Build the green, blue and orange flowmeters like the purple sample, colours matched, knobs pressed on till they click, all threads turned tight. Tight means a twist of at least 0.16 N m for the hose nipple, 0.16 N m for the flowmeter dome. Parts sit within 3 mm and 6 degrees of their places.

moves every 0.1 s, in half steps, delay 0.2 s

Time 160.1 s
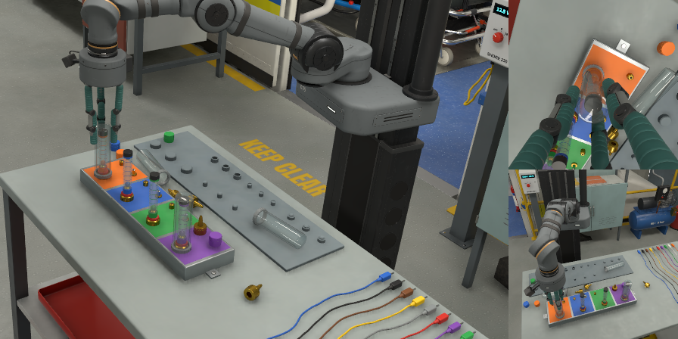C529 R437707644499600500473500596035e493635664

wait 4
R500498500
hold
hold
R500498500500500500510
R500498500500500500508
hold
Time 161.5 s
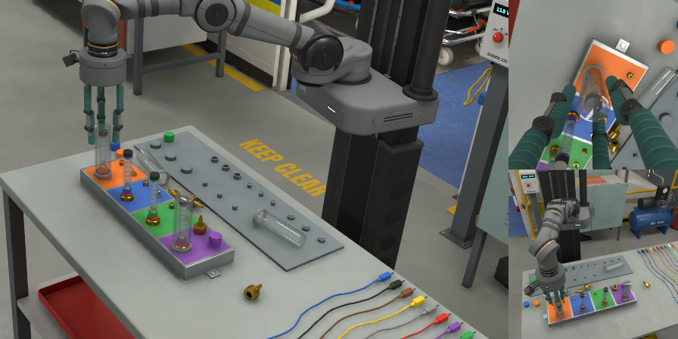C529 R437707644499600500470500596046e493634664

R500502500500392500500
R499500502500390500500
R499500502500390500500
R500500500500388500500
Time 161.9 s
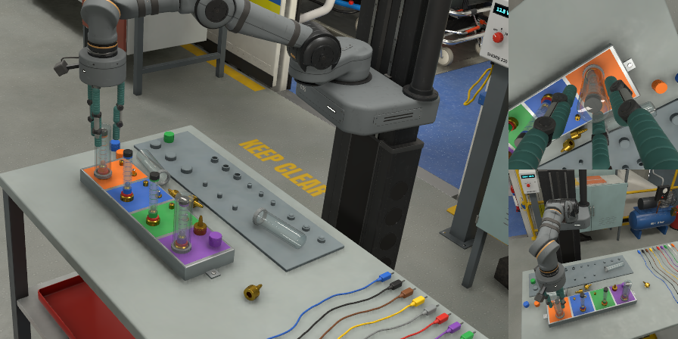C529 R437707644500600500413500550044e492631665

R500500500500388500500
R500500500500390500500
R500500500498390499500
R500498500498388499500
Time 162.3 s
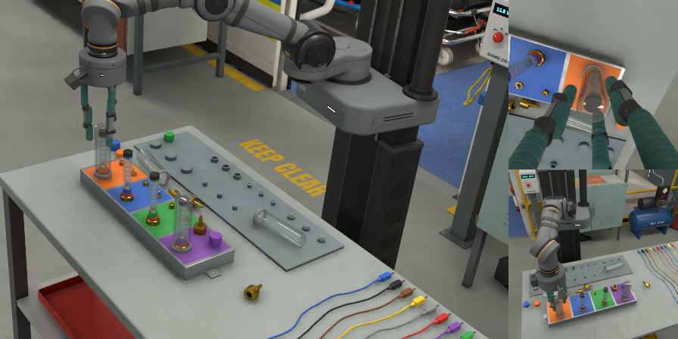C529 R437707644499600501406500467043e492628666

R500500500500390500500
R500500500500388500500
R500500500501388498500
R499500502500390500500
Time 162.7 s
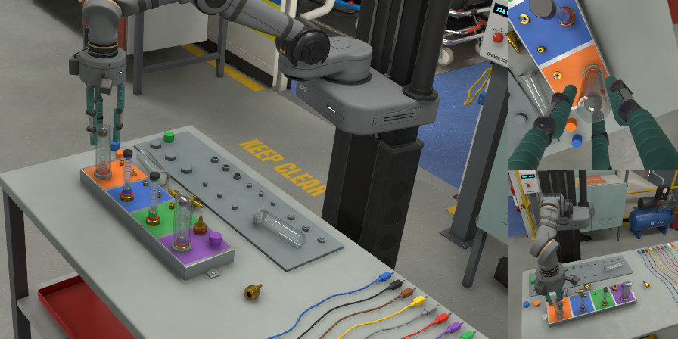C529 R437707644499600500463500407044e491625668

R500500500500390500500
R500498500501390498500
R500500500501388498500
R500502500498388499500
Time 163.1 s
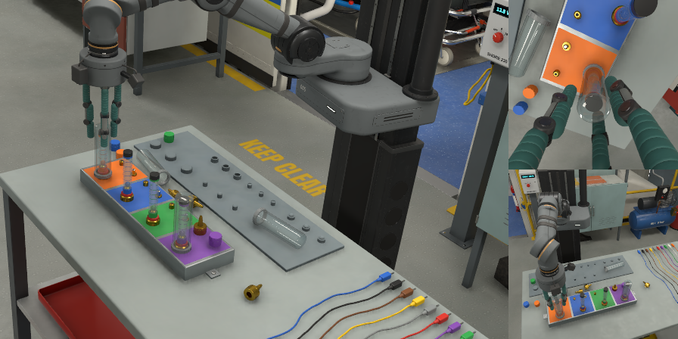C529 R437707644499600500545501411044e490625670

R500500500498390499500
R500498500500390500500
R500500500501390498500
R500502500501390498500
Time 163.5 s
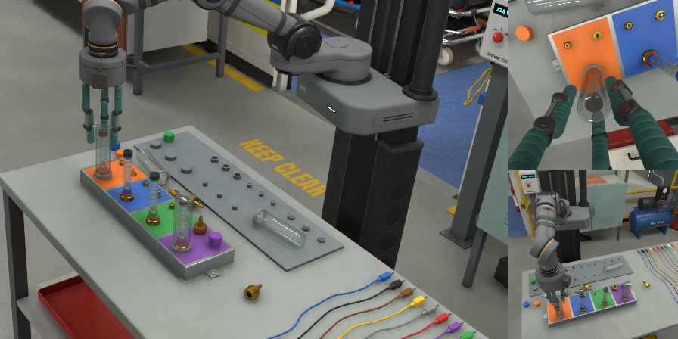C529 R437707644499600500597501475043e489624672

R500502500500388500500
R500500500500388500500
R500498500500390500500
R500500500500410500500
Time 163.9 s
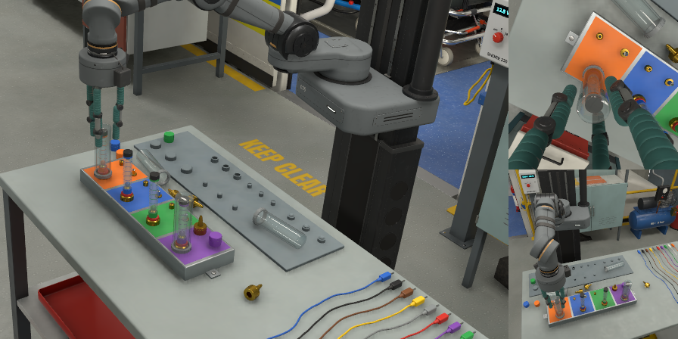C529 R437707644499600500582501557043e488625673

R500500500500444500500
R500500500500474500488
hold
hold
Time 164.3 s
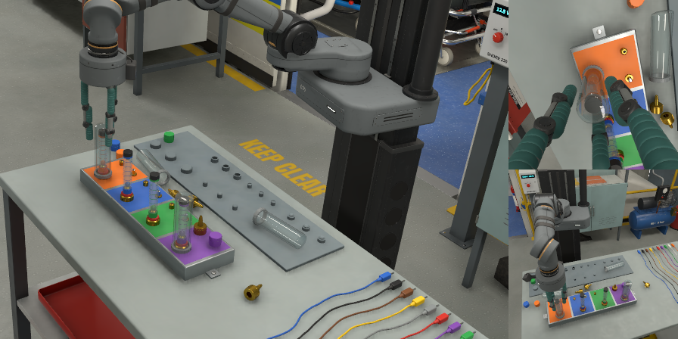C529 R437707644499600500539500592043e488626674

hold
hold
R500500500500500500493
R500500500500526500500
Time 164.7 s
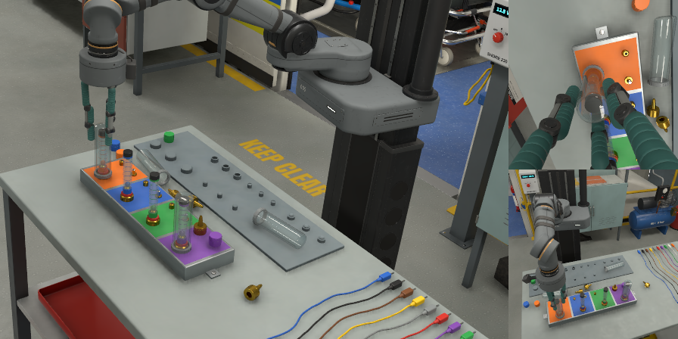C529 R437707644499600500538500593036e488626674

R500500500500574500500
R500500500500606500500
R500500500500612500500
R500500500500614500500
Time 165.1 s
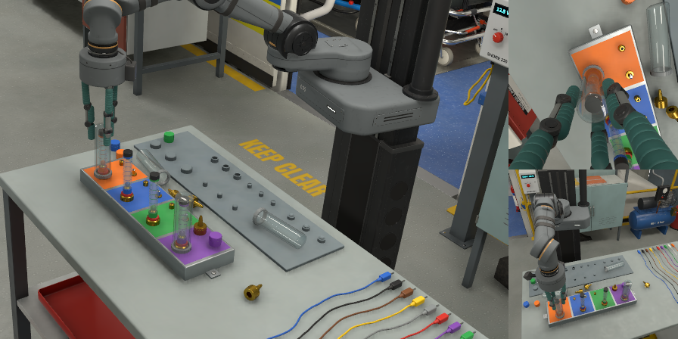C529 R437707644499600500569501573035e488625673

R500500500500616500500
R500500500500614500500
R500500500500614500500
R500500500500614500500
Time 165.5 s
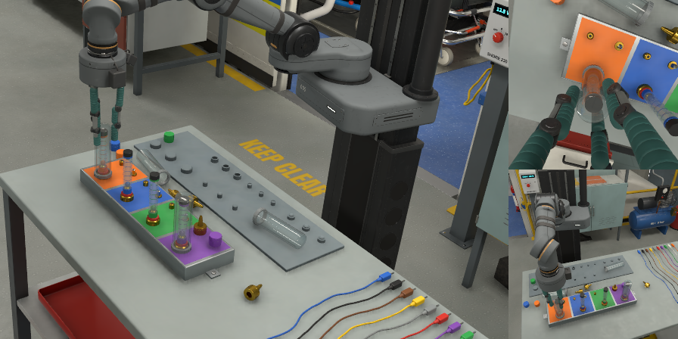C529 R437707644499600500600501494035e489625672

R500500500500614500500
R500500500500616500500
R500500500500616500500
R500500500502614501500
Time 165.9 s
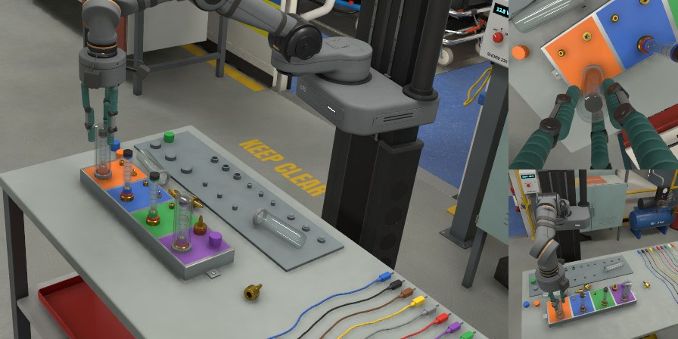C529 R437707644500600500560500420035e489625670

R500500500502614501500
R500500500500616500500
R500500500500614500500e511510487
R500500500502616501500
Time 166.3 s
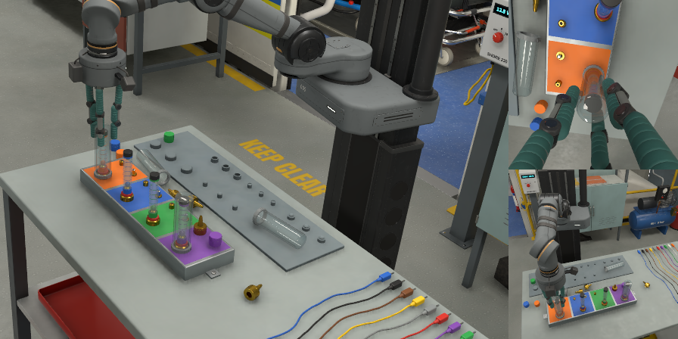C529 R437707644500600500476500403035e490626669

R500500500502616501500
R500500500502614501500
R500500500502614501500
R500500500502614501500
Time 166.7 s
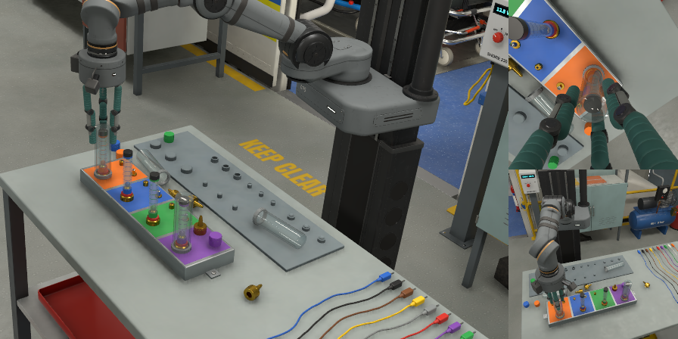C529 R437707644500600500410500457035e492629666

R500500500502612501500
R500500500502614501500
R500500500502614501500
R500500500502614501500
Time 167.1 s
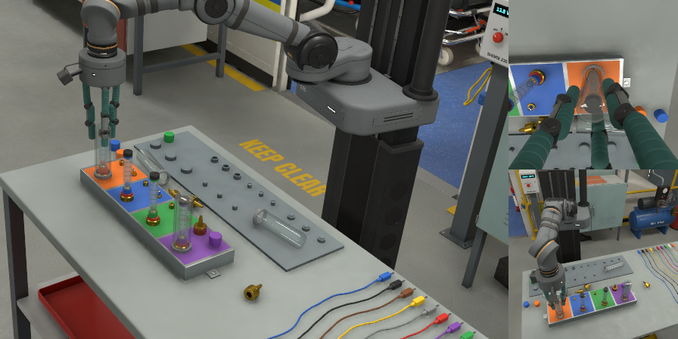C529 R437707644500600499409500542035e493632665

R500500500502614501500
R500500500502590501500
R500500500500542500500
hold
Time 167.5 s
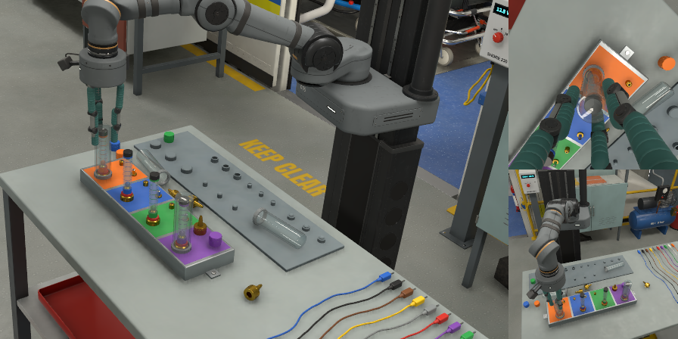C529 R437707644499600500471500596035e493635663

hold
R500498500500500500510
R500498500500500500508
hold
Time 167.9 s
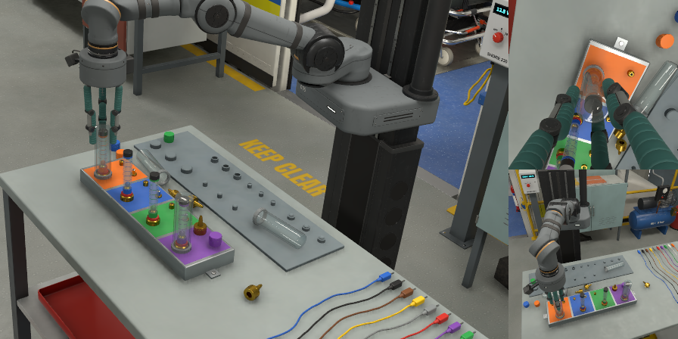C529 R437707644499600500481500598036e493635663

hold
R500502500501492498500
R500502500501452498500
R500500500500410500500
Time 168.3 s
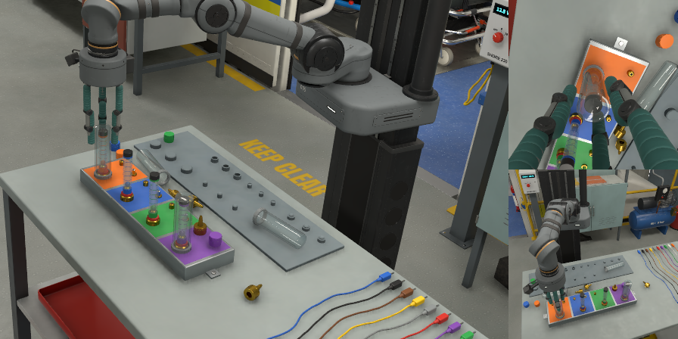C529 R437707644499600500481500598043e493635663

R502498501500390500500
R500498500500386500500
R498500499500388500500
R500502500498388499500
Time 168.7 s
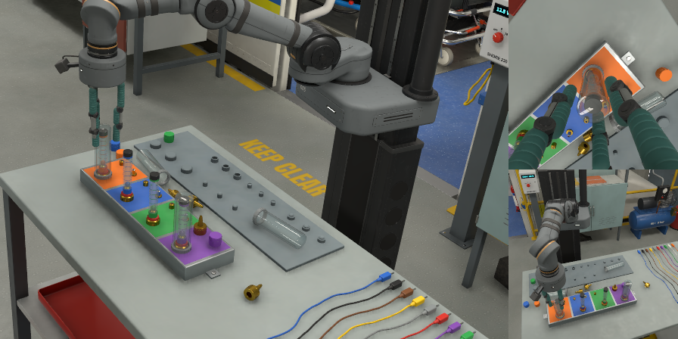C529 R437707644499600501423499564043e492631665

R500500500498388499500
R499498502500388500500
R500500500500388500500
R500500500500388500500
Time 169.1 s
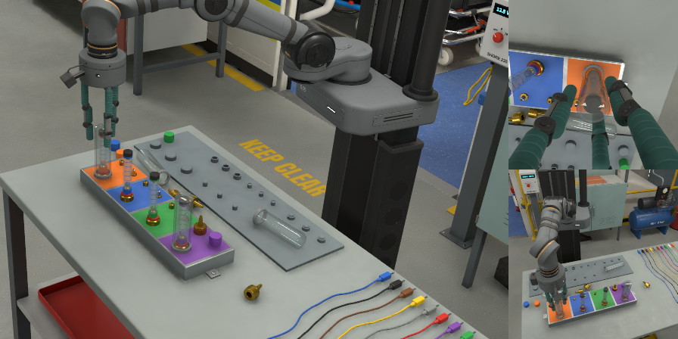C529 R437707644499600500401499484043e492628666

R500500500500390500500
R500500500498388499500
R500500500499386497500
R499500502500386500500
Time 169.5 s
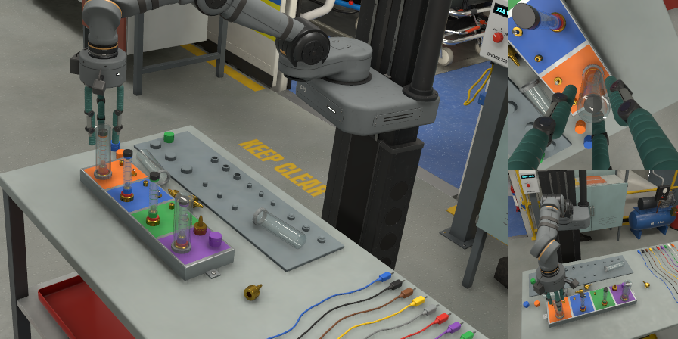C529 R437707644499600500448500415043e491625668

R500500500500388500500
R500500500500388500500
R500500500501388498500
R500500500501388498500
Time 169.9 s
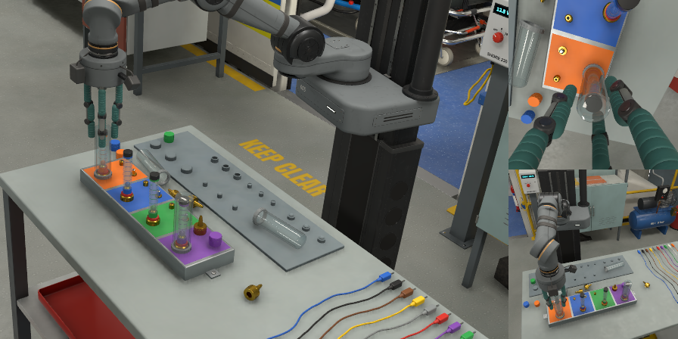C529 R437707644499600500532500405043e490625670

R500500500500388500500
R500500500500386500500
R502500501501388498500
R500500500501390498500
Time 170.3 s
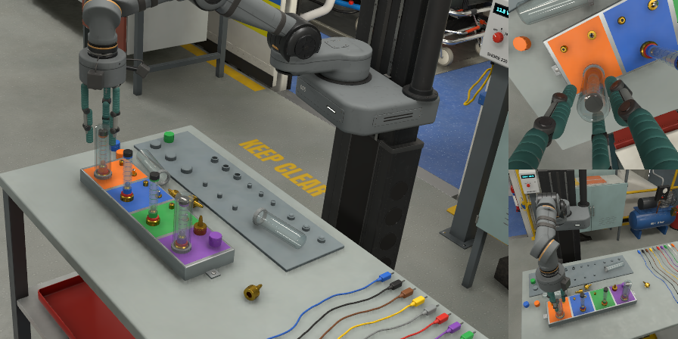C529 R437707644499600500593501463043e489625672

R500500500500386500500
R500500500500386500500
R500500500501388498500
R500500500501396498500
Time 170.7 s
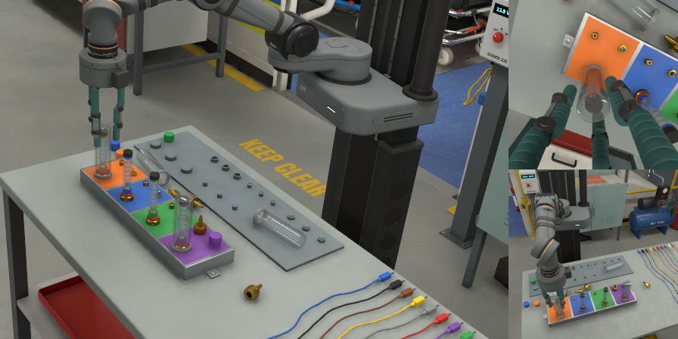C529 R437707644499600500588501547043e488625673

R500500500500428500500
R500500500500462500488
R500500500500484500500
hold
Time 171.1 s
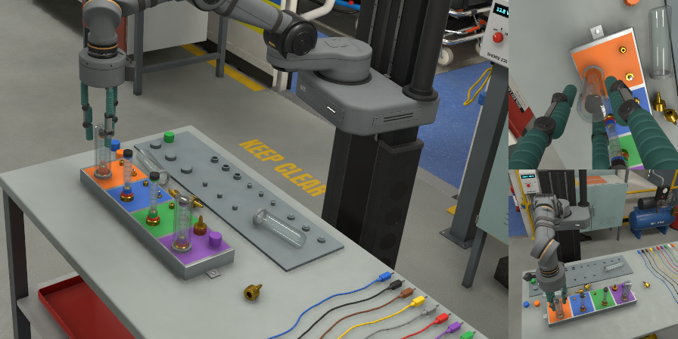C529 R437707644499600500542500591043e488626674

hold
hold
R500500500500500500494
R500500500500508500500
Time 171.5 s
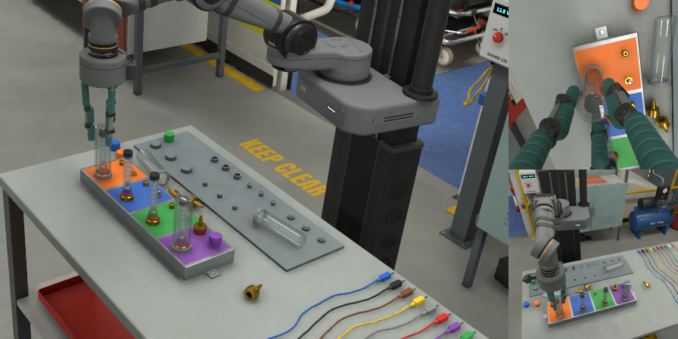C529 R437707644499600500538500593036e488626674

R500500500500548500500
R500500500500592500500
R500500500500612500500
R499500502500614500500
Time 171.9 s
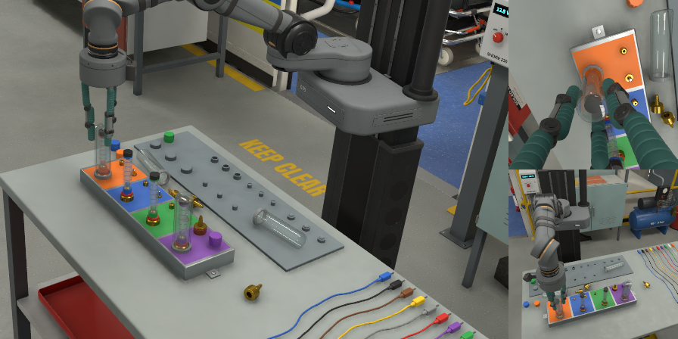C529 R437707644499600500560500580035e488626673

R500500500500616500500
R500500500499616502500
R499500502499614502500
R499500502500614500500
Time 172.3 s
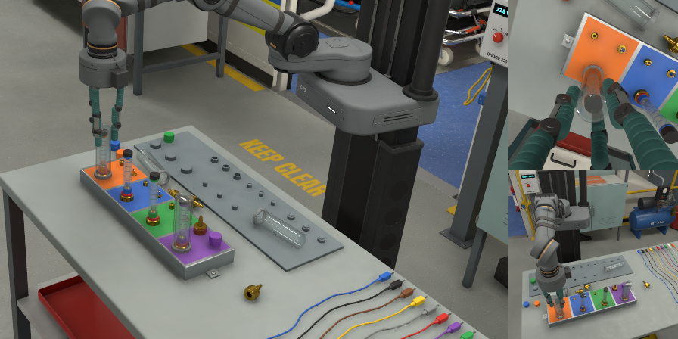C529 R437707644500600500600500504035e489625672

R499500502500614500500
R500500500500614500500
R500500500500616500500
R500500500500616500500
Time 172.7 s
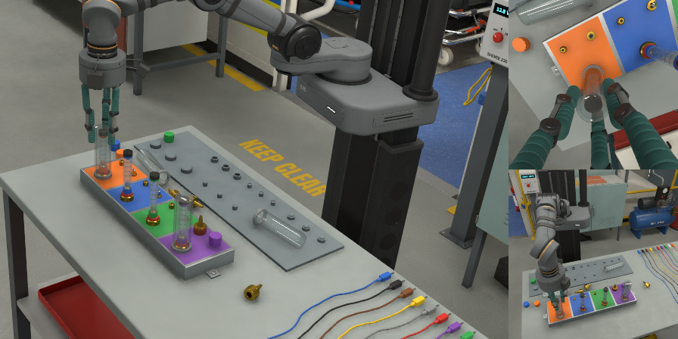C529 R437707644500600500568500426035e489625671

R500500500502616501500
R500500500502614501500e511504487
R500500500502614501500
R500500500502614501500
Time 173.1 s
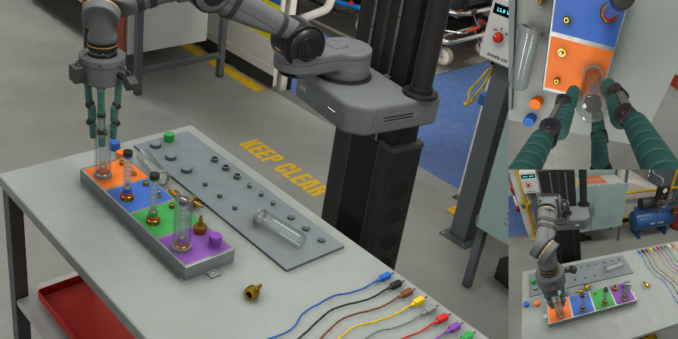C529 R437707644500600500486500401035e490626669

R500500500502614501500
R500500500502616501500
R500500500502614501500
R500500500502614501500
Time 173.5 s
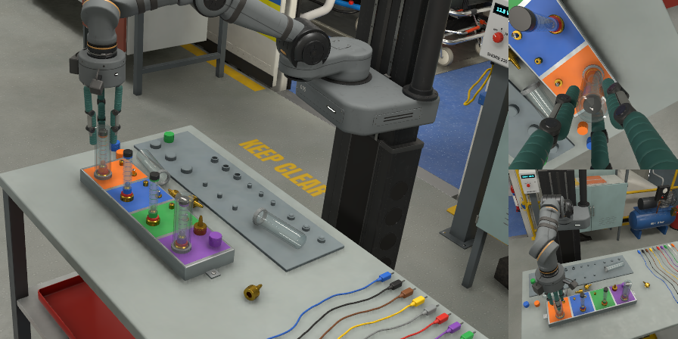C529 R437707644500600500415500447035e491628667

R500500500502614501500
R500500500502614501500
R500500500502614501500e507524488
R500500500502614501500
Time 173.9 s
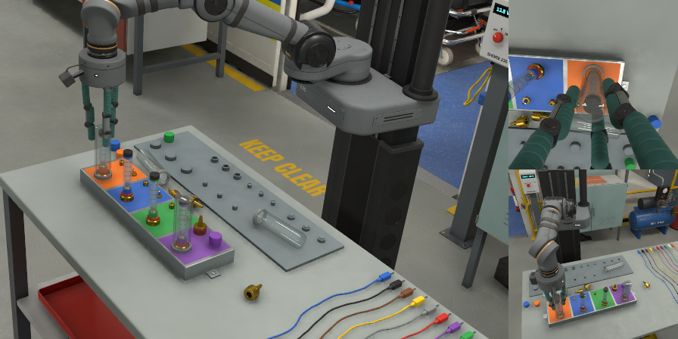C529 R437708644500600499405500532035e492630665

R500500500502614501500
R500500500502606501500
R500500500500566500500
hold
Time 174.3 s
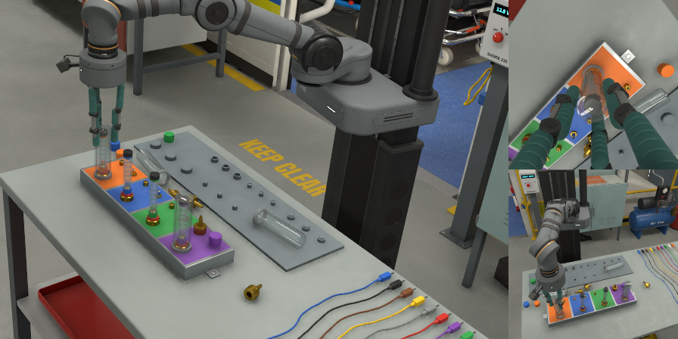C529 R437708644499600500463500593035e493635663

hold
R500500500500500500500
hold
R500500500500500500510
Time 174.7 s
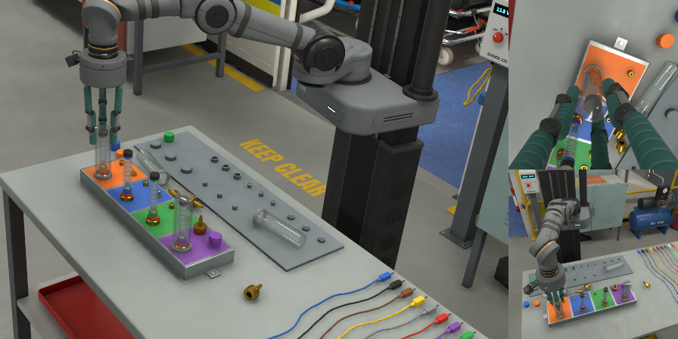C529 R437708644499600500482500598035e493635663

R500500500500500500508
hold
hold
R500500500500492500500
R500500500500452500500
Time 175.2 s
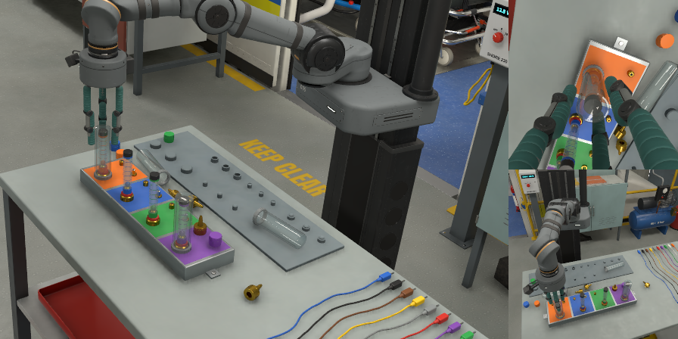C529 R437708644499600500482500598044e493635663

R500500500501410498500
R500500500500390500500
R499500502500386500500
R501498498500386500500
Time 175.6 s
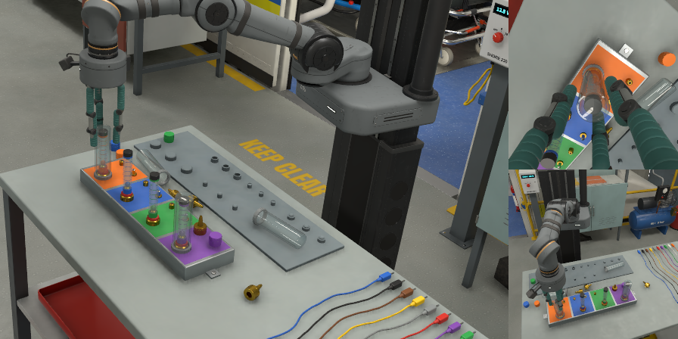C529 R437708644500600500440500580044e493632664

R498498499500388500500
R500500500500388500500
R500500500500388500500
R502500501500388500500
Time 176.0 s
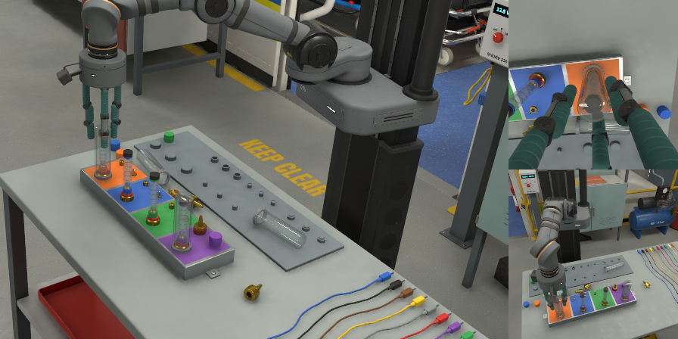C529 R437708644499600500400499505044e492629666

R500500500498388499500
R500500500499388497500
R499500502500386500500
R500500500500388500500
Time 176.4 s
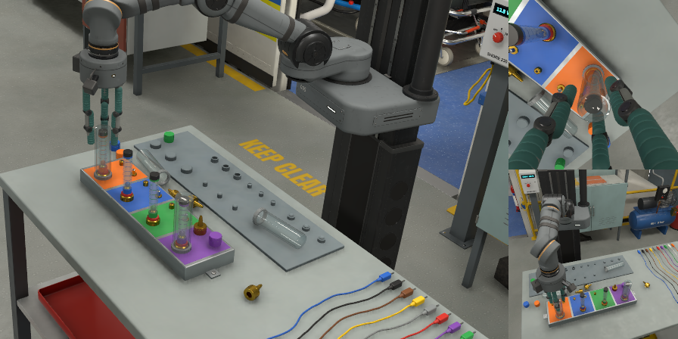C529 R437708644499600500431499428044e491626668

R500498500500388500500
R500500500501388498500
R500500500501390498500
R500500500498388499500
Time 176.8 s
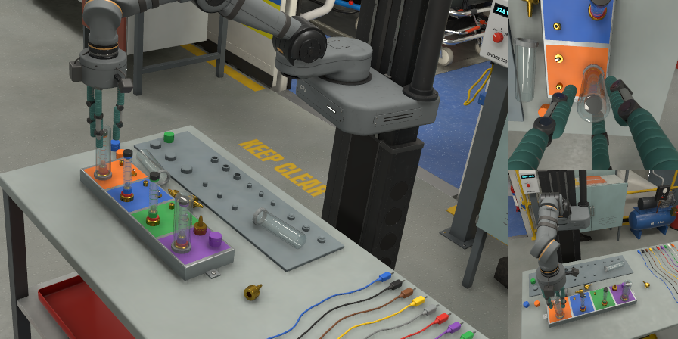C529 R437707644499600500510500401044e490625669

R500500500498386499500
R500500500500386500500
R500500500500388500500
R500500500501390498500
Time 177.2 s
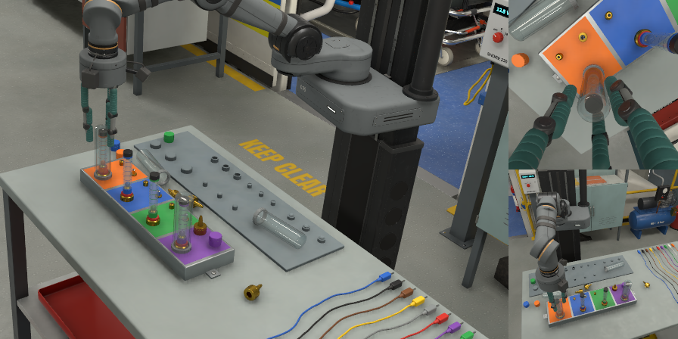C529 R437707644499600500583501444044e489625671

R500500500501388498500
R500502500500386500500
R500500500500386500500
R500500500500388500500
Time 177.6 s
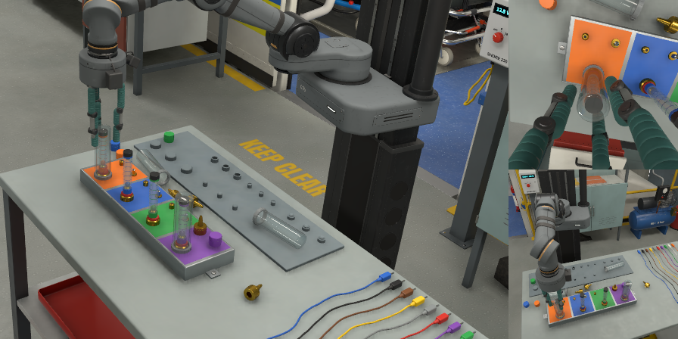C529 R437708644499600500597501526044e488625673

R499500502500394500500
R500500500500426500500
R500500500500462500488
R501500498500484500500
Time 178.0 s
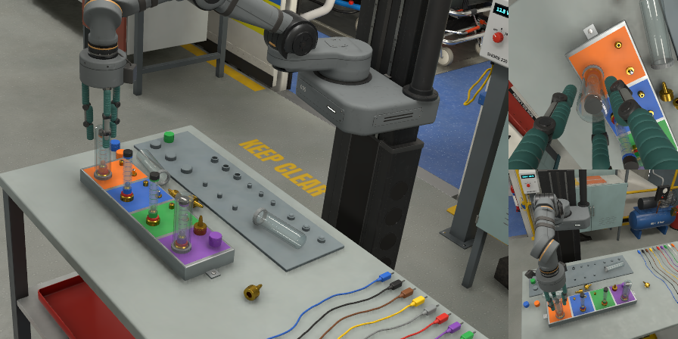C529 R437708644499600500548500587044e488626674

hold
hold
hold
hold
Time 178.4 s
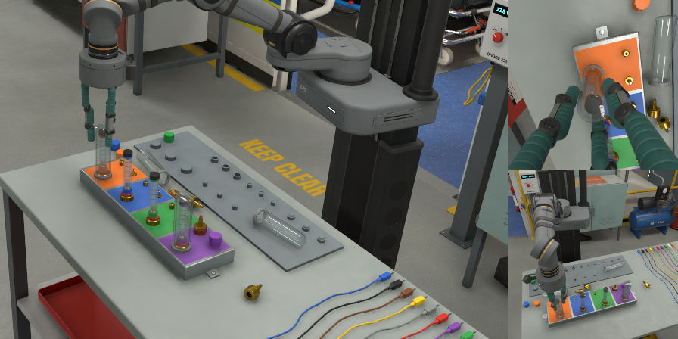C529 R437708644499600500538500593036e488626674

R500500500500508500494
R500500500500550500500
R500500500500592500500
R500500500500612500500
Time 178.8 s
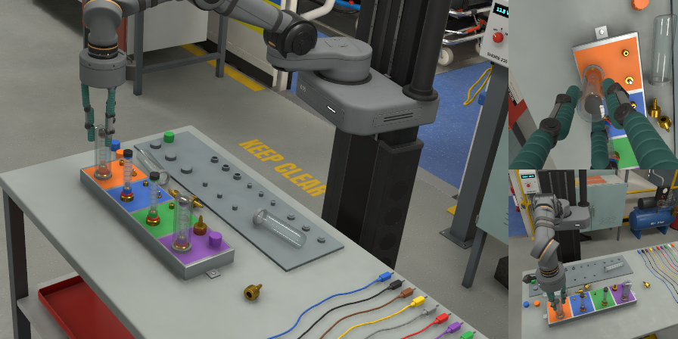C529 R437708644499600500545500589035e488626674

R500500500500616500500
R500500500500614500500
R500500500500614500500
R500500500500616500500
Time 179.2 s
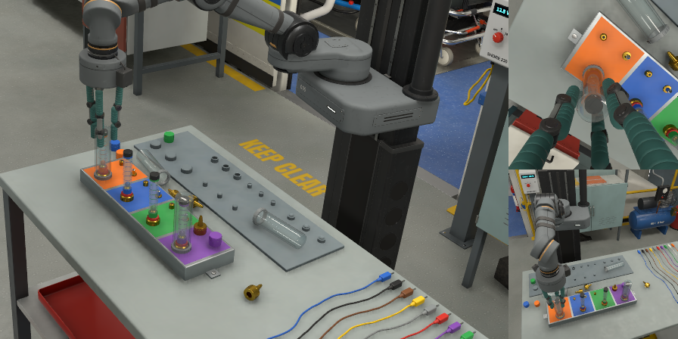C529 R437708644499600500597501526035e488625672

R500500500500616500500
R500500500500614500500
R500500500500614500500
R500500500500614500500
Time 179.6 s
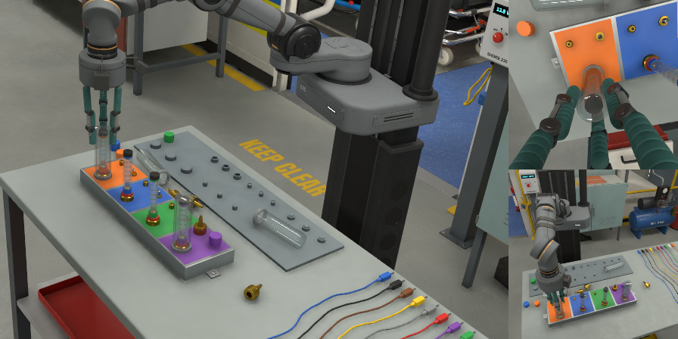C529 R437708644500600500582500442035e489625671

R500500500502616501500
R500500500502616501500
R500500500500614500500
R500500500499614502500
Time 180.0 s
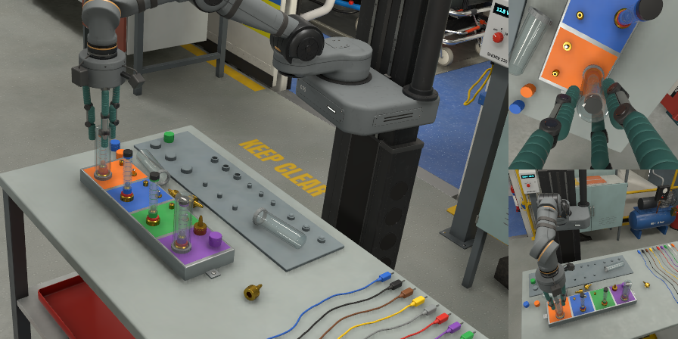C529 R437708644500600500508500400035e490626669

R500500500502614501500e509508486
R500500500502616501500
R500500500502616501500
R500500500502614501500
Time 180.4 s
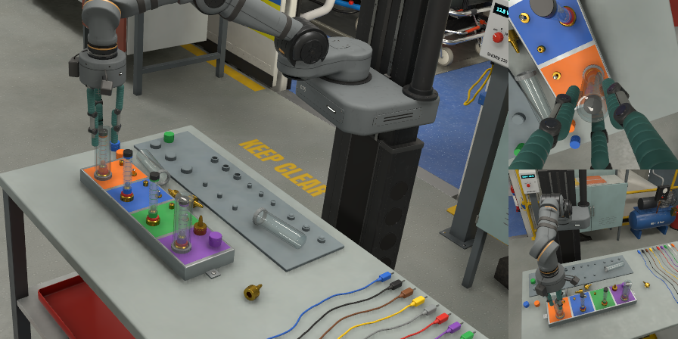C529 R437708644500600500428500430035e491627667

R500500500502614501500
R500500500502616501500
R500500500502614501500
R500500500502614501500
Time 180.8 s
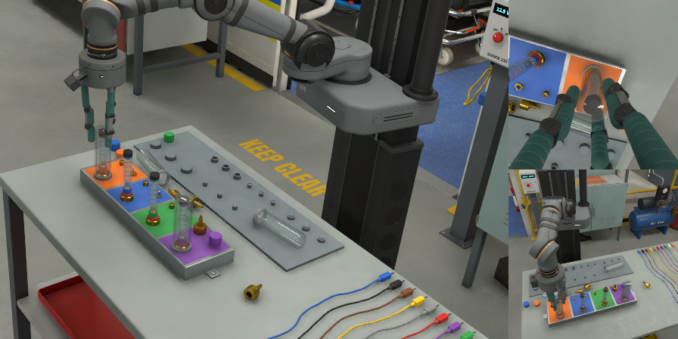C529 R437708644500600500401500511035e492630665

R500500500502616501500
R500498500500624500505e503524493
R500500500500612500492
R500500500500570500500
